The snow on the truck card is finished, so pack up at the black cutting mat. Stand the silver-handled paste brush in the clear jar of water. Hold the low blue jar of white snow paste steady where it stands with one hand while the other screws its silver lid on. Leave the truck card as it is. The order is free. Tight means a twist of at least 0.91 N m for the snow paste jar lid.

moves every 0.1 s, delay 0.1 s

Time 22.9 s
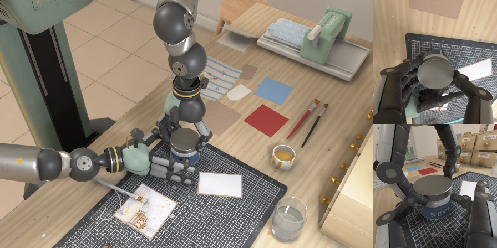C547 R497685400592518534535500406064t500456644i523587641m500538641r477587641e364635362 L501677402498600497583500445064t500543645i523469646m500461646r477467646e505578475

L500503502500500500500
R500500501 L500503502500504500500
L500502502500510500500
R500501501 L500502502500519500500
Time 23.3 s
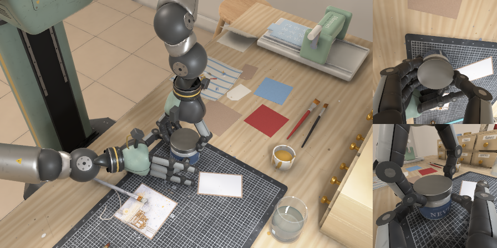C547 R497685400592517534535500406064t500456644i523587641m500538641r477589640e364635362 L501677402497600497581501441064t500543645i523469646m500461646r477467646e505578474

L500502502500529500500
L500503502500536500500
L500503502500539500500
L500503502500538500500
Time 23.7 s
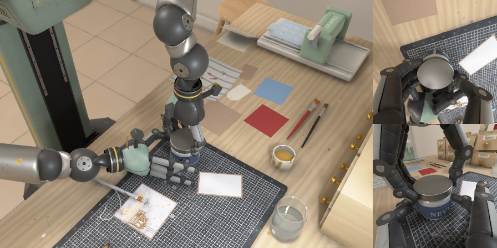C547 R497685400592517534535500406064t500456644i523587641m500538641r477589640e364635362 L501677402496600499548501413064t500543645i523469646m500461646r477467646e503576473

L500502503500538500500
L500503503500538500500e494499496
Rt500533492i500502499m500461485 L500503503500538500500e497505496
L500502502500538500500e499507497
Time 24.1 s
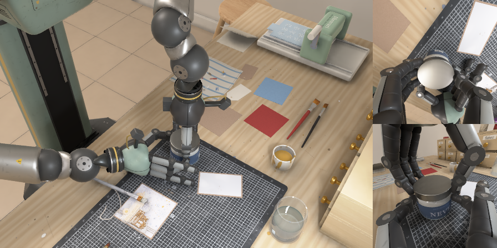C547 R497685400592517534535500406064t500456644i523587641m500538641r477589640e364635362 L502677402497600501495501400064t500543645i523469646m500461646r477467646e499573472

L500503502500538500500e498507496
L500503503500534500500
L500502503500527500500e498503497
L500502503500522500500e500507497
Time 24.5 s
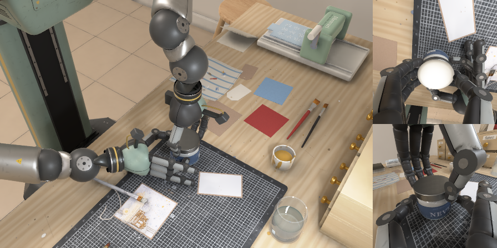C547 R497685400592517534534500406064t500456644i523589640m500538641r477589640e364636362 L502677402498600502447501415064t500543645i523469646m500462646r477468646e498574471

L501503503500520500500
Rm500462487 L501502502500520500500
L500502502500521500500e498503497
Rm500464489 L500502502500521501500
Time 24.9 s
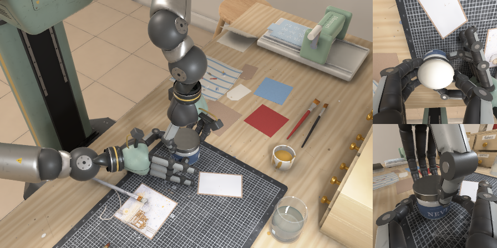C547 R497685400593517533533500406063t500455645i523589640m500536640r477589640e364636362 L502677402499600503426501433064t500543645i523469646m500462646r477468646e498574470

L500502502500521501500e499504498
R500500501 L499502502500520500500e500506498
Rt500534491m500467491 L498502502500518500500
L499502502500514500500
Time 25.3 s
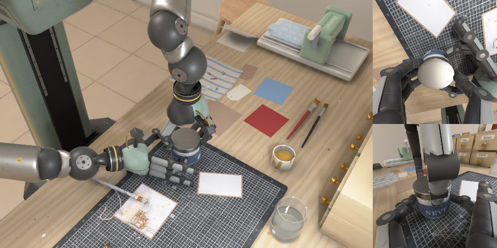C547 R497685400593517532533500405062t500455645i523589640m500535639r477589640e364636362 L502677402500600503412501453064t500543645i523469646m500462646r477468646e498575470

hold
L499502502500505501500
hold
hold
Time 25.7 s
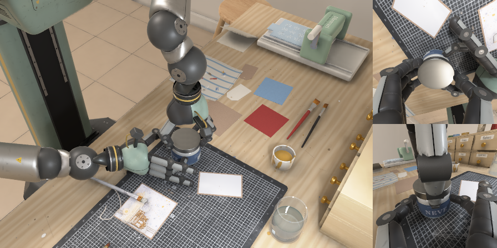C547 R497685400593517532532500405061t500455645i523589640m500535639r477589640e364636362 L502677402500600504409501459064t500543645i523469646m500462646r477468646e498575470

R501499501t500518497m500483498 L498501502500500500500t500483498i500509499m500509499r500509498
Rt500499500m500499501 L498500502500496500500t500499500i500501500m500501500r500501500
R501498501m500500501 L498500502500494501500t500501500i500499500m500499500r500499500
Rm500500502 L499499502500494501500
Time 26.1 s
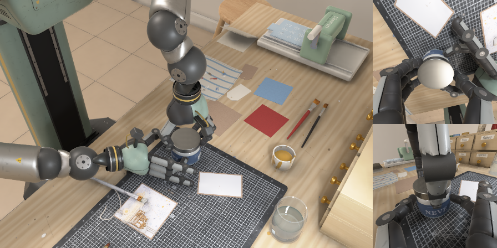C547 R497685400593517532533500406064t500454645i523589640m500536640r477589640e364636362 L502677402500600504411501454067t500544645i523467646m500460646r477466647e498575470

Rt500500501m500500503 Lt500501500i500499500m500499500
R499498501m500500503 L499497501t500501500r500500499
R494497499t500496501i500501499m500504507r500501499 L498492501t500505500i500495500m500496500r500496500
R487496497t500492500i500507495m500513506r500507495 L499485501t500509500i500487500m500492500r500488500
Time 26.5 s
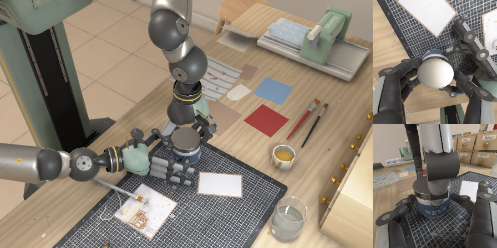C547 R496685400592518534534500406068t500452645i523589640m500538643r477589640e364635362 L502676402499600504413501450070t500546645i523466646m500458646r477465646e499575470

R478495494t500489499i500508494m500517503r500508494 L500476502t500510500i500483500m500490500r500482500
R472494492t500492500i500508494m500512500r500508494 L499469502t500506500i500488500m500494500r500488500
R469493491t500496500i500508494r500505496 L500466502t500501500r500495500
R472493492t500500499i500507494m500502499 L500470502
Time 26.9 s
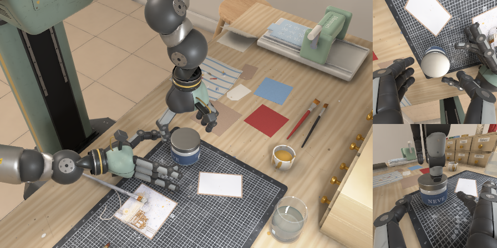C547 R487683396592518534534500406093t500443645i523595635m500553648r477595636e357631362 L502665402499600503413501450087t500554645i523451647m500450646r477450647e498570472

R484496496t500501500r500504497 L500483502t500497500
Ri500503497r500504496 L500494501
Rr500504496
R500499501
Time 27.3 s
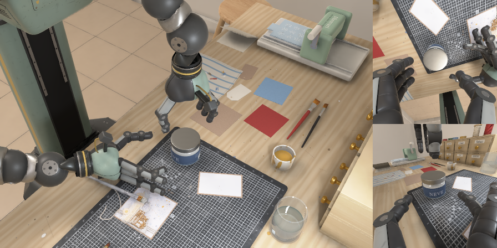C547 R481682394592518534534500406093t500443645i523602630m500554647r477598633e350626362 L502659402499600504413501450085t500552645i523450647m500450646r477450647e496565473

R498497500499499500500t500502500m500499500 L500498502
R493489494497493501500t500506500m500495500 L500492504
R488481486494486502500t500509500m500492500 L502486505
R484480477489480502500t500511498m500490498 L505482508
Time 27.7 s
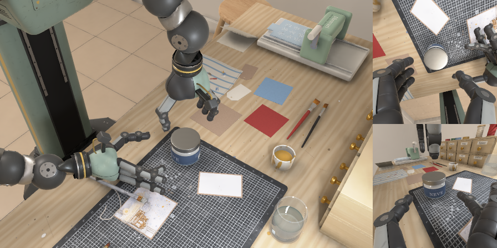C547 R479679392590519540541498409088t500446645i523602629m500552647r477598633e350624361 L502657402499600504413501450084t500552645i523450647m500450646r477450647e496564473

R483484473485476500500t500509497m500489493 L506482511
R484488472483475498500t500506496m500489489e514484491 L507483512
R486491474482475496500t500505495m500489486 L508485513
R487493477481476494500t500506492m500490490 L508486513
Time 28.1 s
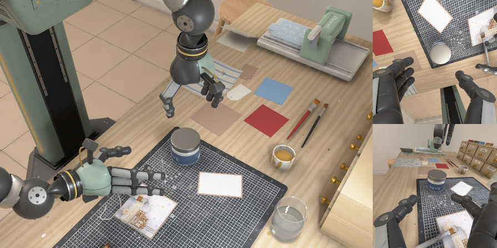C547 R472673381573529562569479430063t500456642i523602629m500537638r477598633e350615359 L505650406499600504413501450084t500552645i523450647m500450646r477450647e498560477

R487494481480477493500t500509489m500490495 L508487513
R487495484479477492500t500510489m500490498 L507488513
R488496487478478491500t500509493m500489500 L507489513
R490497489478479491500t500507497m500495500 L507490512
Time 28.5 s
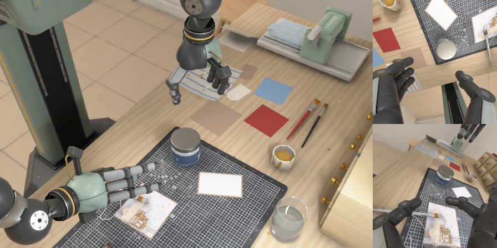C547 R466671372554541574582454466040t500467630i523602629m500525631r477598633e360609355 L508645411499600503413501450084t500552645i523450647m500450646r477450647e500555483

R490497491478479491500t500505500m500495500 L507490512
R490497494477480492500t500505501m500497500 L507490512
R490498496477480493500t500506501m500497500e516475497 L507490512
R489499498477481494500t500506500 L506491512
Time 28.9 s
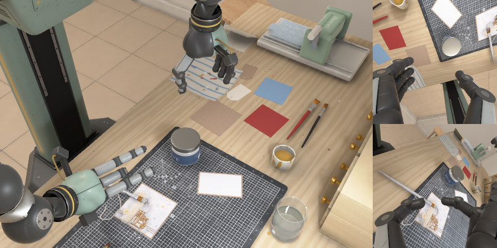C547 R461671368539558571578438508028t500474629i523602629m500519631r477598633e368601354 L511641416499600504413501450084t500552645i523450647m500450646r477450647e502552487

R490498499476481494500t500505500 L506491512
R490498501475481496500t500504500 L507491512
R490499504474481498500t500500499m500498499 L507492512
R490500506474482500500t500502498i500497503m500494497r500503498 L507492512
